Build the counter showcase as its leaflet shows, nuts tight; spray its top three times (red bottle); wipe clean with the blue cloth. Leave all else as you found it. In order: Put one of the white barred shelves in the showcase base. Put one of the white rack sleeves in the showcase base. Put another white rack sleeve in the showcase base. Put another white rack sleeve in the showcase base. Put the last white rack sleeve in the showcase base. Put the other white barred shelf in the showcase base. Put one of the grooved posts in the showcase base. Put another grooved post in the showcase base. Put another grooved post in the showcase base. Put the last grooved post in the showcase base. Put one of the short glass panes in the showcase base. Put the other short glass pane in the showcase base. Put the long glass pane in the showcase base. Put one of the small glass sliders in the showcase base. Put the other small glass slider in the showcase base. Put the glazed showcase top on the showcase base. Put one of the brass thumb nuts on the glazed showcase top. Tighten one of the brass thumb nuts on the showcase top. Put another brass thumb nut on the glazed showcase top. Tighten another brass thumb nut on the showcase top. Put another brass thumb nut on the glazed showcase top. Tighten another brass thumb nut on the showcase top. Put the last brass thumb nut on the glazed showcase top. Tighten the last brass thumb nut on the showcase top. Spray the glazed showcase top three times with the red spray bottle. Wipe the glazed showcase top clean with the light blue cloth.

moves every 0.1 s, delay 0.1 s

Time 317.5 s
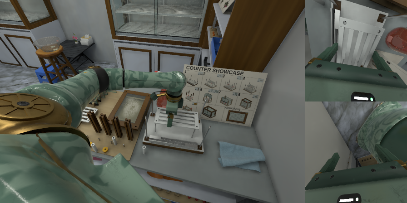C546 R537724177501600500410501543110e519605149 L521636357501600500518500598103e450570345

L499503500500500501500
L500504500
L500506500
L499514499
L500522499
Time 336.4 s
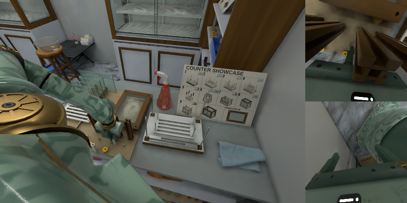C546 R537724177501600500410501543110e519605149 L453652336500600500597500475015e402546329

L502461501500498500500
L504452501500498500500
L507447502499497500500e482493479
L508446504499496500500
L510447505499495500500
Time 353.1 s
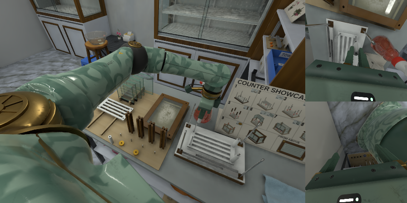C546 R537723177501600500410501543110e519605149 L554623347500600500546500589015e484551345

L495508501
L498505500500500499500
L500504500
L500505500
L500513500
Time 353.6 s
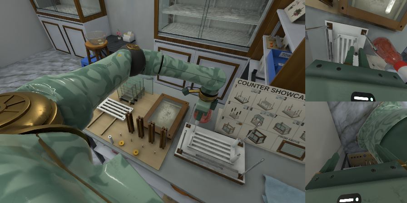C546 R537723177501600500410501543110e519605149 L553627348501600500547500588015e482553345

L500521500
L500526500
L500528500
L500525500
L500519500
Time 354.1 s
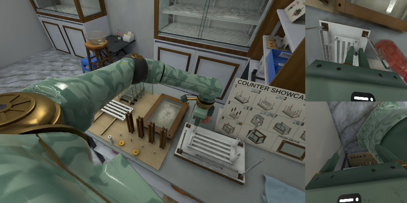C546 R537723177501600500410501543110e519605149 L553638348500600500547500588015e484560343

L499513500
L499507500
L500503500
hold
hold
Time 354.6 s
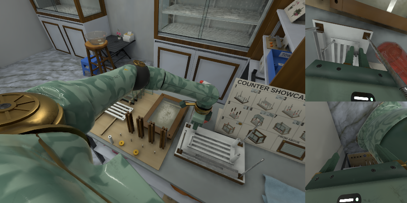C546 R537723177501600500410501543110e519605149 L553645348501600500547500589015e485564341

L500500500500500500515
hold
hold
hold
L500497500
L500484500e498488504
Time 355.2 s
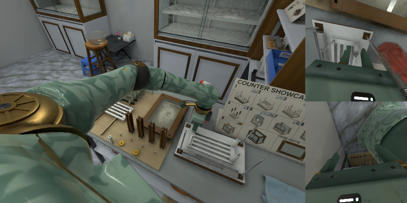C546 R537723177501600500410501543110e519605149 L553645348501600500547500589030e485564341

L500469500e496478508
L499457499
L497450499
L487450498
L475458497
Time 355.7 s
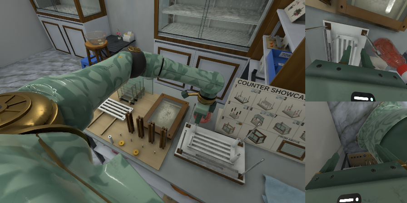C546 R537723177501600500410501543110e519604149 L552627348501600500547499588030e482553345

L460474496
L450491495
L445500494499501501500
L444503493
L445505493
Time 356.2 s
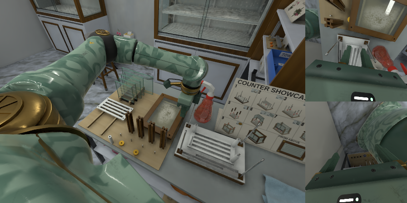C546 R537723177501600500410501543110e519604148 L530615346501600501547499588030e459545350

L445505494
L445504494499500501500
L444505493
L444505493
L444504494
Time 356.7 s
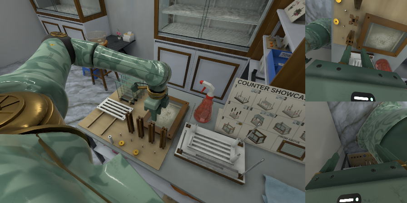C546 R537723177501600500410501543110e519604148 L500618343501600501548499588030e429545346

L445504494499501501500
L445505493
L445505493
L446506494
L448512495
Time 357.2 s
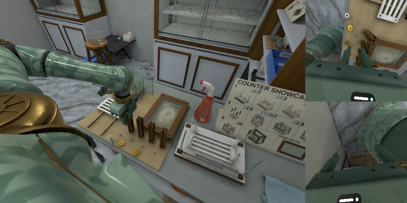C546 R537723177501600500410501543110e519604148 L470620340501600500548500588030e402543329

L453520495e473496465
L466531496e486500482
L480538498e500503501
L491535499e506504511
L497526499
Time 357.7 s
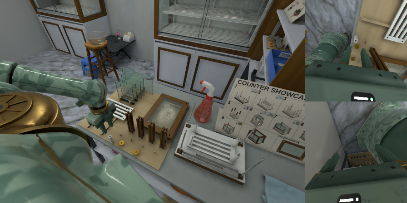C546 R537723178501600500410501543110e519605149 L449634338500600500548500588030e391542316

L499513500501501500500
L500503500
hold
hold
hold
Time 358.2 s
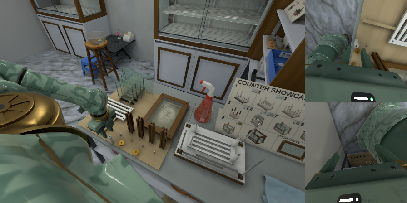C546 R537723177501600500410501543110e519604149 L448641338500600500549500587030e393543319

hold
hold
L501500500
hold
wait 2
L500508500500499500500
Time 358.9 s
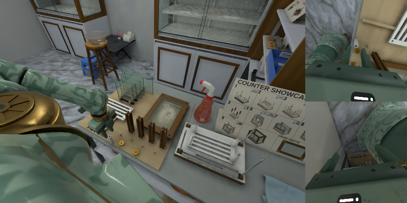C546 R537723177501600500410501543110e519604148 L448641338500600500549500587030e393543319

L500516501
L500519501
L499519500
L499515500
L500510500
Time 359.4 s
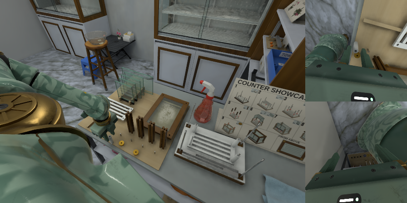C546 R537723177501600500410501543110e519604148 L448650338500600500548500588030e397544324

L500505499
hold
hold
L500500500500500500480
hold
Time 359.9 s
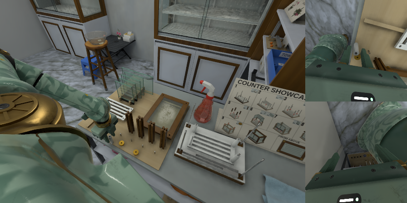C546 R537723177501600500410501543110e519604149 L448652338500600500548500588015e399545326

hold
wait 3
L501487500
L501473500e487491486
Re501499501 L501460500e483487480
L501452500
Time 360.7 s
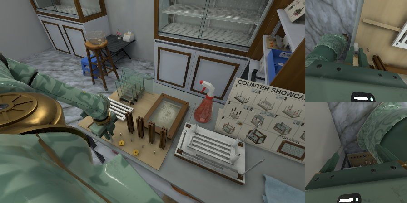C546 R537724177501600500410501543110e519605149 L448647338500600500548500588015e396544323

L501448500
L503446500
L511448501499499500500
L521454502499498500500
L536468503499497500500
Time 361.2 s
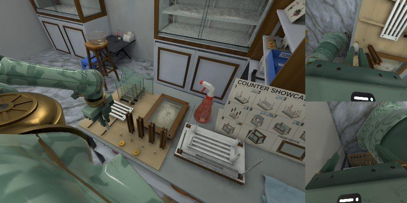C546 R537724178501600500410501543110e519605149 L450619338500600501548499588015e388537312

L548483504499496500500
L554493504500495500500
L555498503500495500500
L555499500500496500500
L554500499500496500500
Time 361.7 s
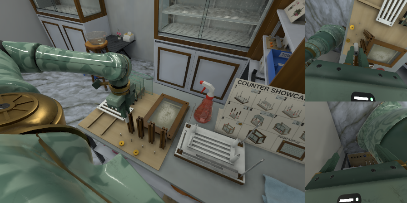C546 R537724177501600500410501543110e519605149 L478609340500600500540500592015e410544336

L549500499501495500500e545509528
L543499498501496499500e542504521
L539499497500497499500
L540500496500497500500
L546500495500496500500
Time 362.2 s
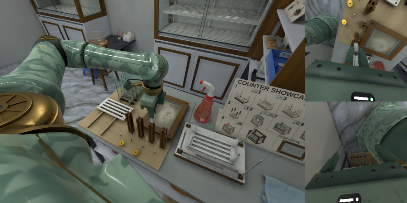C546 R537723177501600500410501543110e519605149 L501609338500600500534500594015e429547346

L551500493500495500500
L553500491501495499500
L553500490501495499500
L552502489500495499500
L550506489500496499500
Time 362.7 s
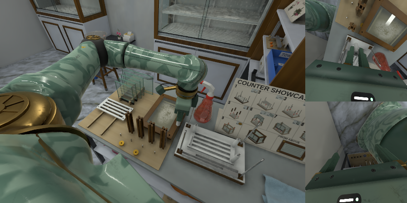C546 R537723177501600500410501543110e519605149 L529609334499600500525501597015e459549350

L538517491501497499500
L524528494501498499500
L511529498
L503525500
L499515500
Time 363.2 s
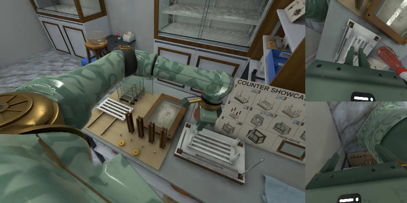C546 R537723177501600500410501543110e519605149 L547620330499600500520500598015e477555346

hold
hold
hold
hold
L495503501
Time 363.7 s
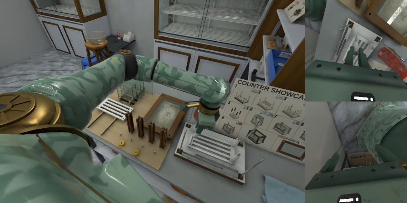C546 R537723177501600500410501543110e519605149 L547623330500600500520500598015e477557346

L491506501
L493506500500500499500
L497505500
L500505500
L500506500
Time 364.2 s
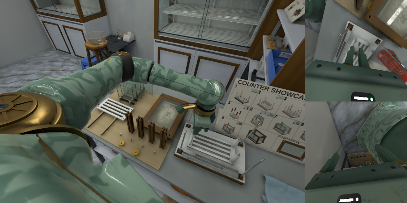C546 R537723177501600500410501543110e519605149 L544627330501600500520500598015e474559346

L500512500
L500521500
L500527500
L500528500
L500524500
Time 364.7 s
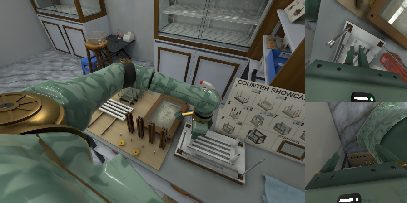C546 R537723177501600500410501543110e519605149 L544637330500600500520500598015e475564345

L500519500
L500513500
L500507500
L500503500
hold
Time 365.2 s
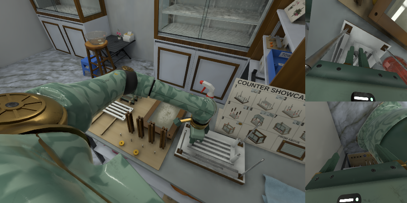C546 R537723177501600500410501543110e519605149 L544645330501600500520500598015e476570343

hold
L499501500500500500516
hold
hold
L500499500
L500491500
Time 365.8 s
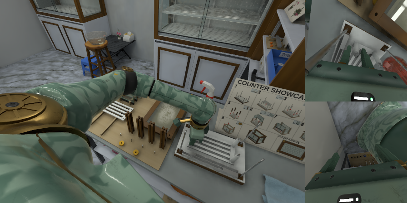C546 R537723177501600500410501543110e519605149 L544645330501600500520500598031e475570342

L500477500
L501463500
L501452500
L499447500
L497447501
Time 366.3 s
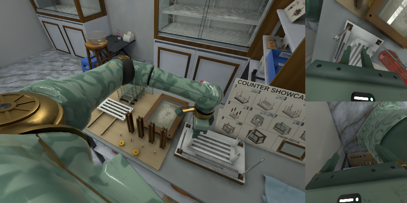C546 R537723177501600500410501543110e519605149 L544627330501600500520500598031e474562346

L487454508499501501540
L473465517499502501540
L462480523499503501540
L456495526500503501539
L454505527500503501500
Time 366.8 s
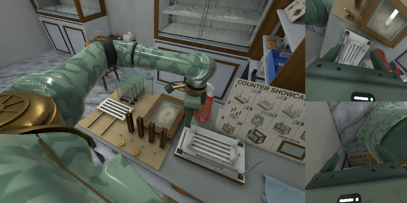C546 R537723177501600500410501543110e519605149 L531609338501600500523500597103e462549350

L454508528500504500500
L454508528500504500500
L454508527500503501500
L454508527500503501500
L455507528500504500500
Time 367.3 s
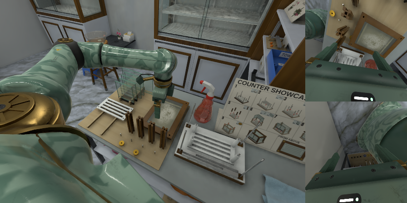C546 R537723177501600500410501543110e519605149 L506613354501600500530500595110e436550348

L455507528500504500500
L454508527500503501500
L454508527500503501500
L454507528500504500500
L455507528500504500500
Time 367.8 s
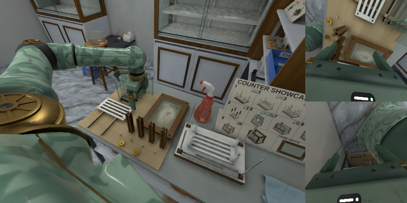C546 R537723177501600500410501543110e519605149 L478618371500600499537501593110e415547339

L455507527501503500500
L455507527501503500500
L454507527500504500500
L454508528500504501500
L455508528501503501500
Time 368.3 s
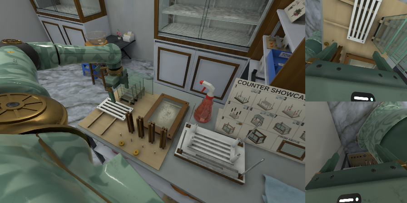C546 R537723177501600500410501543110e519605149 L456622385501600499543501590110e409546335

L457513526501503500500
L462522522501503500500
L471532517501503501500
L483540510
L493540505e516514508
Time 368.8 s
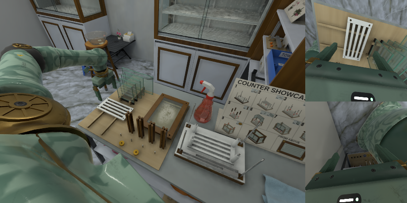C546 R537723177501600500410501543110e519605149 L435637398500600499548501588110e413551337

L498532501
L501519500
L501508499
hold
hold
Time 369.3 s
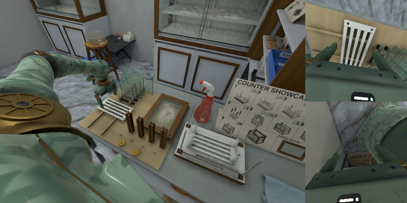C546 R537723177501600500410501543110e519605149 L435647398500600499548501588110e417555339

L501509500
L502519499501501500500
L502525499
L501525499
L500519499
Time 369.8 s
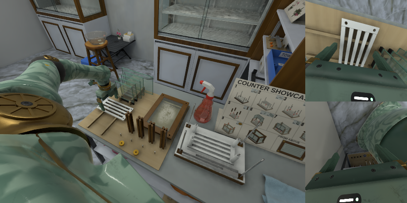C546 R537723177501600500410501543110e519605149 L436655398500600500549500587110e420559340

L500513500
L500506500
hold
hold
L500500500500500500488
hold
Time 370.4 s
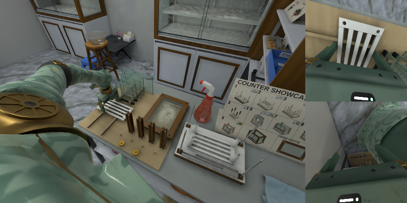C546 R537723177501600500410501543110e519605149 L436660398500600500549500587110e423563340

hold
hold
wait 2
L500486500
L500470500
L500458499
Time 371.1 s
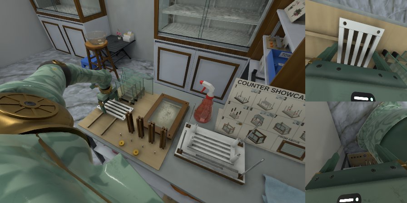C546 R537723177501600500410501543110e519605148 L436658398500600500549500587104e422561340

L501451499
L501447499
L502447499499500499500
L506449497
L513452493
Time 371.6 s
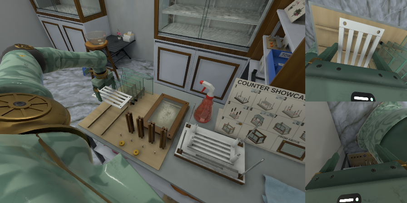C546 R537723177501600500410501543110e519605149 L436629398500600501549499587104e409546335

L526461487499499500500
L538473482
L544485479
L547492477
L548495476499499499500
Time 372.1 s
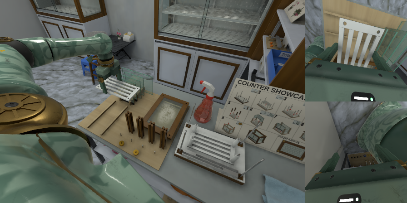C546 R537723177501600500410501543110e519605149 L451614390500600501548499588104e407544334

L549495476
L548495476e518503513
L547496476499500500500e520501513
L548496476500499500500e524504514
L547496476
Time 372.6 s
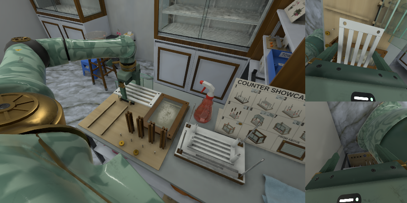C546 R537723177501600500410501543110e519605149 L477611377500600500547500588104e416546339

L547495476
L547495476
L547496476499499500500
L547495477
L547495477
